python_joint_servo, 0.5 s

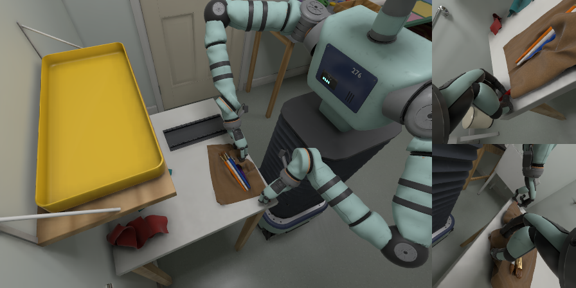R joints 96 47 -119 111 95 -10 -14, 384 -55 13, 0 1 -100, 0 100 1, 36, tips 13 15 104, 18 64 105, 3 63 105. L joints 37 46 -63 130 47 -118 129, 379 148 -2, 0 0 -100, -98 -21 0, 0, tips 15 -31 90, 16 -44 91, 5 -38 53. Torso joints 227. Base. Camera 676 337 709, -26 -53 -80, -91 40 3
right.servo_j([1.683, 0.826, -2.079, 1.942, 1.651, -0.176, -0.248])
right.gripper.move(0.036)
right.move_thumb(0.013, 0.015, 0.104)
right.move_index(0.018, 0.064, 0.105)
right.move_middle(0.003, 0.063, 0.105)
left.servo_j([0.638, 0.802, -1.097, 2.266, 0.827, -2.060, 2.260])
left.gripper.move(0.000)
left.move_thumb(0.015, -0.031, 0.090)
left.move_index(0.016, -0.044, 0.091)
left.move_middle(0.005, -0.038, 0.053)
torso.move(0.227)
base.move(0.000, 0.000, 0.000)

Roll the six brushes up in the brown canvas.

right.servo_j([1.682, 0.821, -2.080, 1.936, 1.655, -0.181, -0.250])
right.gripper.move(0.037)
right.move_index(0.018, 0.063, 0.105)
right.move_middle(0.004, 0.067, 0.106)
left.servo_j([0.639, 0.802, -1.097, 2.265, 0.827, -2.061, 2.260])
left.move_thumb(0.018, -0.043, 0.086)
left.move_index(0.020, -0.029, 0.077)
left.move_middle(0.005, -0.037, 0.053)
